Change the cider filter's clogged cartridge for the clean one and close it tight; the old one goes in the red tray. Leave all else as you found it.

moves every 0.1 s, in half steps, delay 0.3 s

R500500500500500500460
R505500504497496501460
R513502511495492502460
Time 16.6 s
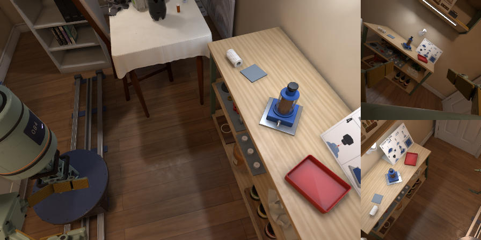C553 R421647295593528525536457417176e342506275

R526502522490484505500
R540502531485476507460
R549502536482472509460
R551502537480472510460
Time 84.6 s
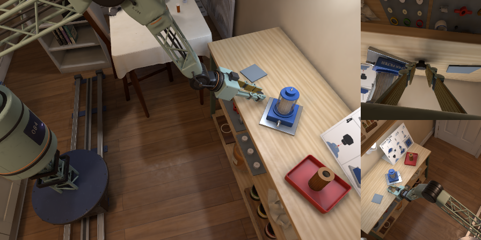C553 R569709434582555513485500599036e445558415

R517416476511478493500
R518416472513472494500
R518414472513470494500
R519416470512470496500
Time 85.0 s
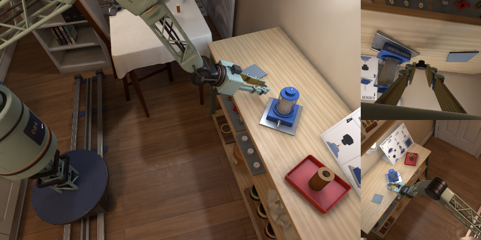C553 R571695432582553519479497598036e442550411

R519416470510468495500
R517416470507468498500
R517420468503468499500
R522432461498470499500
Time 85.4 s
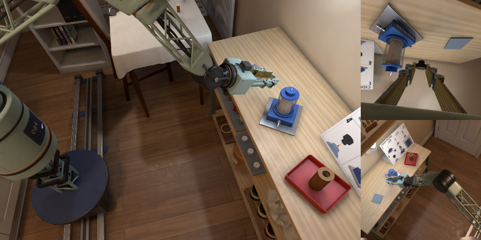C553 R575677426579548538461492592036e440541395

R530448451496472501500
R535472440491474501500
R539490431487478502500
R534502438487484500500
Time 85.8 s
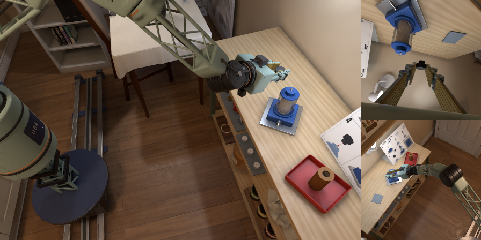C553 R580661419569548554442492581036e438537382

R526508456489490501500
R516516478
R506520494
R502516501
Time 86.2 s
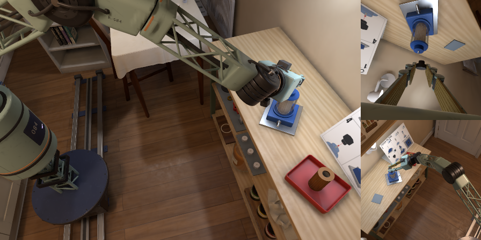C553 R588660405558556559429498571036e441548369

hold
hold
hold
R500508500498500499500
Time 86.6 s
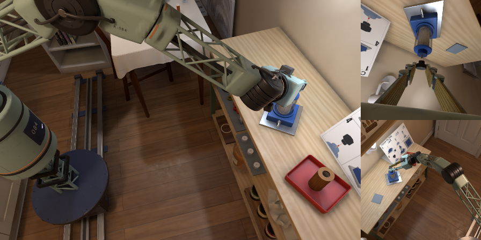C553 R589663404559556558430499571036e442550369

R500516500
R503520499498500499500
R503518499
R500514500
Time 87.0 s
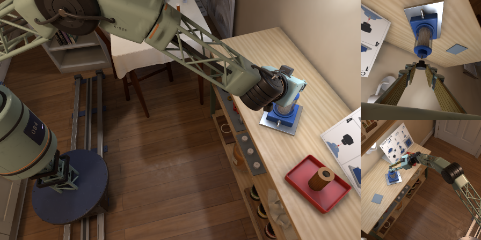C553 R588664404559556558430500571036e442550369

R500512500
R500506500500506500500
R500502500500512500500
R499502502499520502500
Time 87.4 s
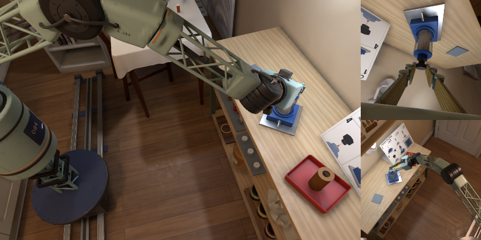C553 R589667404559556558430500571036e443552369

R501502503499524504500
R501502503499526504500
R501502503499526504500
R501502503499528502500
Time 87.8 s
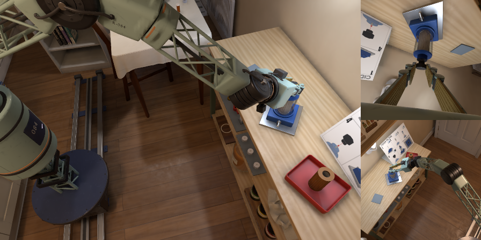C553 R588668404567555550439501579036e442548372

R501502503501528503500
R501502503501520503500
R502502501501512504510
R500502500501504504505
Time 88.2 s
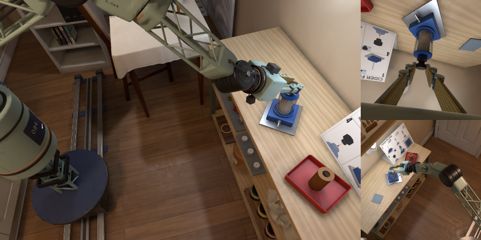C553 R588668404576555534458501591036e439540380

hold
R500502500503498503500
hold
hold
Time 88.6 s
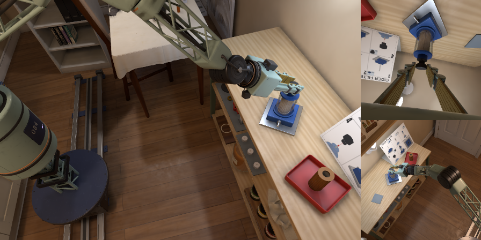C553 R588668404579556526467501594046e438537386

R501498498
R502498494
R507498492
R527498501
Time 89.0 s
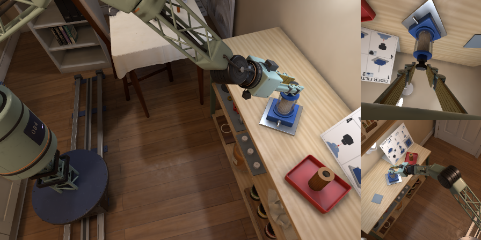C553 R588668404578556528467500594041e438538385

R545498511
R532498517
R504498518
R476498509
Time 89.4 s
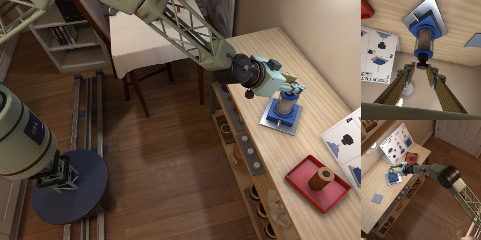C553 R593668406577557528466500594042e440541385

R456502493
R446502484
R448502484
R472502482
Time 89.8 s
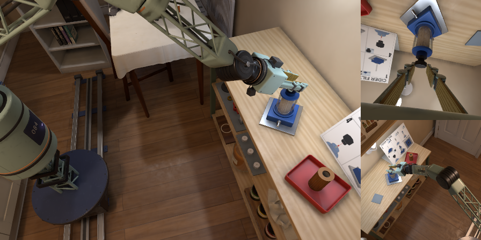C553 R591667406578556528467500594042e439540386

R498502480
R525504494
R543502511
R556502515
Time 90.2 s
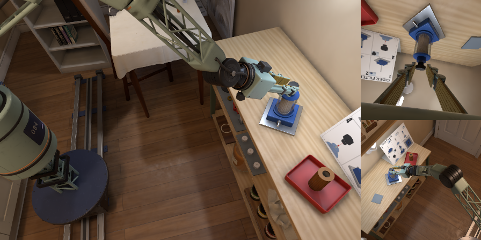C553 R584668402578556528467500594042e437535383

R552500514
R530500517499502497500
R504500518
R477498507
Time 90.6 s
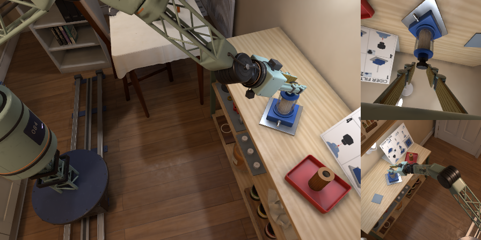C553 R592668405577557528466500594042e439539385

R458498492
R446500484
R448500484
R470500481
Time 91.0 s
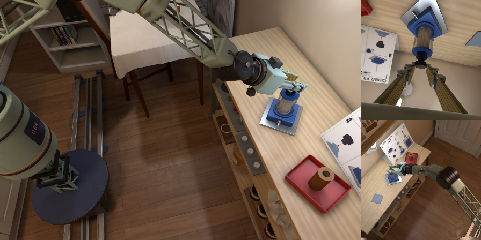C553 R591668406578557527467501594042e439540387

R498502480
R528504493
R543502511
R556502515
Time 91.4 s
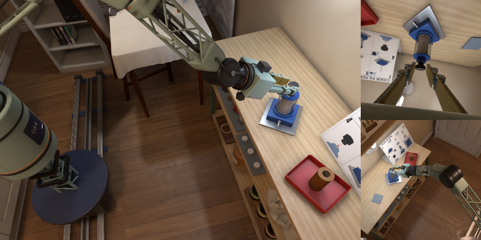C553 R583668403579556527467501594041e437534384

R552500516
R532500517
R504498518
R477498507
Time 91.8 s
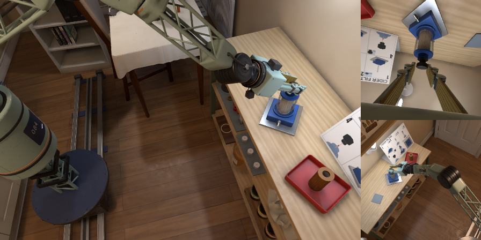C553 R592668405577557528466500594042e439539385

R456498491
R446500484
R448500484
R472502482
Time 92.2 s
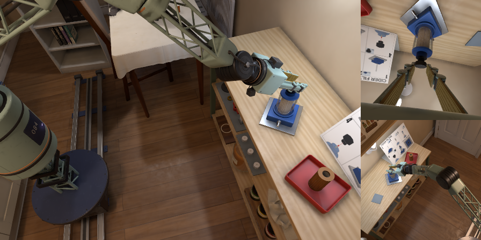C553 R591668406578556527467501594042e440540387

R498502480
R527504495
R543500511
R556500515
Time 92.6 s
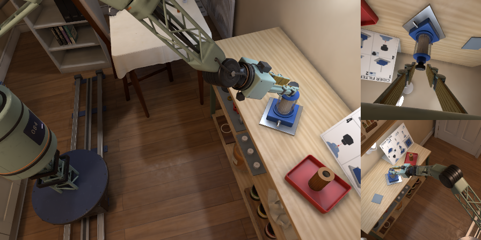C553 R583668403579556527467501594041e437534384

R553500512
R534498505
hold
R503498497
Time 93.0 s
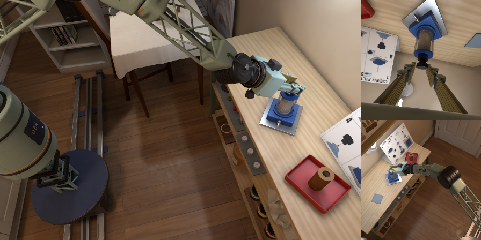C553 R592668405577557528466500594042e439539385

hold
hold
R500498506
R493498514
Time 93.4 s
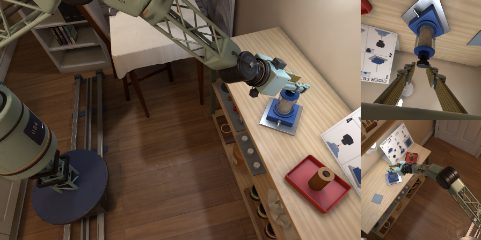C553 R595668406578557528466500594042e440542386

R474500508
R456500493
R446500484
R448500484
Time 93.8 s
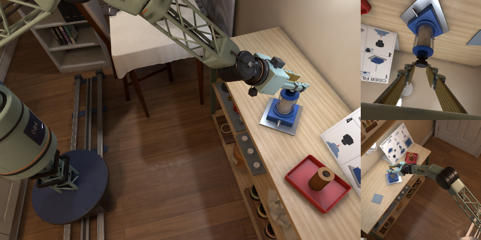C553 R592668407578556527467501594042e440540387

R470502481
R498502480
R528504493
R543502511
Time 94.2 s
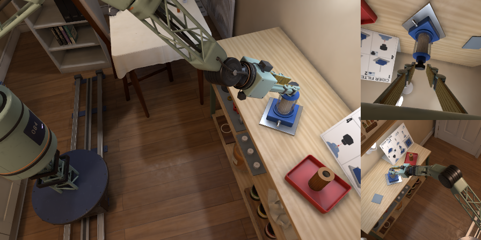C553 R583668403579555527467501594041e437534384

R554502514
R552500516
R530498517
R504498518
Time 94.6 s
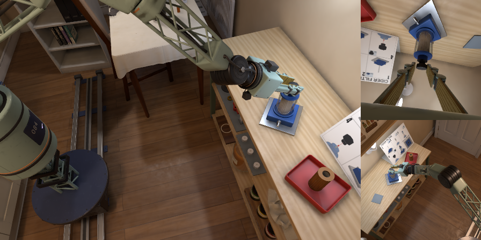C553 R589668404577557528466500594042e438538384

R475498506
R458500492
R448502484
R450502485
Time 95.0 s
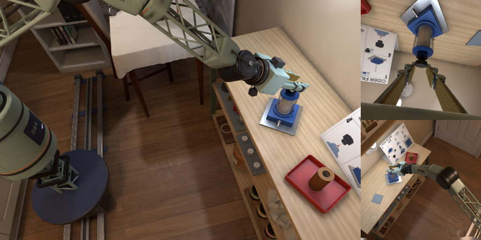C553 R592668407578557527466501594042e440540387

R470502481
R496502480
R525504494
R543500511
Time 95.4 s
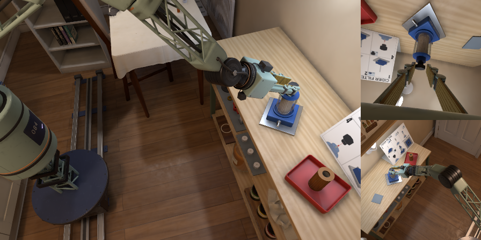C553 R583668403579555527467501594041e437535384

R556502515
R552500516
R530500517
R504500518
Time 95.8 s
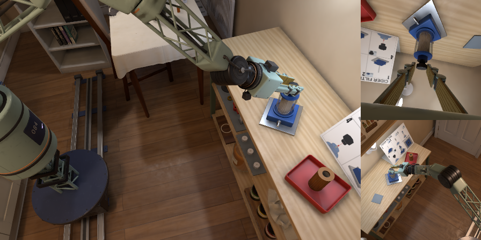C553 R591668405577557528466500594042e439540385

R477496507
R458498492
R446500484
R448500484
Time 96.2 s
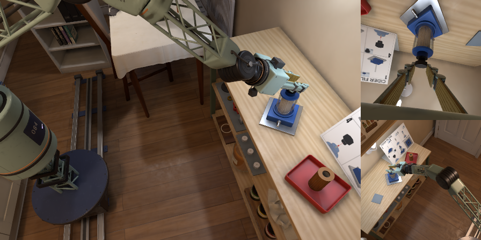C553 R592668407578557527467501594042e440540387

R472500482
R498502482
R525504494
R544502509
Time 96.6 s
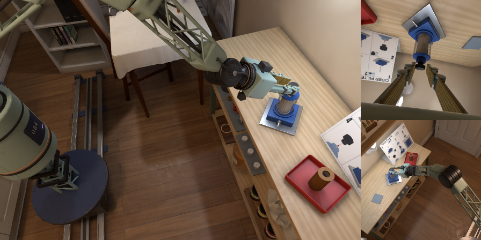C553 R583668404579555527467501594041e437535385

R556502515
R552500516
R530498517
R504500518
